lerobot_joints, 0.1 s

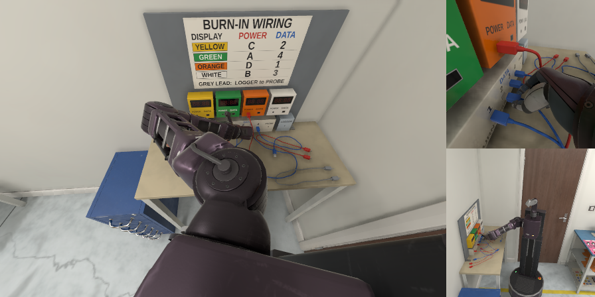R joints 77 34 134 101 -4 -15 -22, 73 -633 47, 13 -62 -78, -98 -21 1, 5, tips 11 27 105, 13 49 106, 6 38 53, -8 36 47, -19 35 43. Torso joints 692. Base. Head -78 52. Camera 66 -76 606, 13 -60 -79, -98 -21 0
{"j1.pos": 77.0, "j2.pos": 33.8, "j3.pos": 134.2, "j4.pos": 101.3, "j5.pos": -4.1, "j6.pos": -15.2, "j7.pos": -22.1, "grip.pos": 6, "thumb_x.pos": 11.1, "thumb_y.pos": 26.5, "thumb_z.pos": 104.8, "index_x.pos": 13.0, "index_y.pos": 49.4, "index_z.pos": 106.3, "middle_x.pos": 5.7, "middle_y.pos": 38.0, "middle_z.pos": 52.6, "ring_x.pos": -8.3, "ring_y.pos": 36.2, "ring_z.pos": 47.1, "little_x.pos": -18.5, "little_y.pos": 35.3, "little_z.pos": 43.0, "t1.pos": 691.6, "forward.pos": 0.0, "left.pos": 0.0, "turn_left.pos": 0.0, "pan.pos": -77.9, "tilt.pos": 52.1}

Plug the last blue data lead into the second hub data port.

{"j1.pos": 76.9, "j2.pos": 33.9, "j3.pos": 134.3, "j4.pos": 101.0, "j5.pos": -4.1, "j6.pos": -15.0, "j7.pos": -22.1, "grip.pos": 0, "thumb_x.pos": 15.1, "thumb_y.pos": 53.5, "thumb_z.pos": 93.8, "index_x.pos": 18.0, "index_y.pos": 22.4, "index_z.pos": 93.3, "middle_x.pos": 5.7, "middle_y.pos": 38.1, "middle_z.pos": 52.6, "ring_x.pos": -8.4, "ring_y.pos": 35.5, "ring_z.pos": 46.7, "little_x.pos": -18.3, "little_y.pos": 35.3, "little_z.pos": 43.1, "t1.pos": 691.6, "forward.pos": 0.0, "left.pos": -0.1, "turn_left.pos": 0.0, "pan.pos": -77.9, "tilt.pos": 52.1}
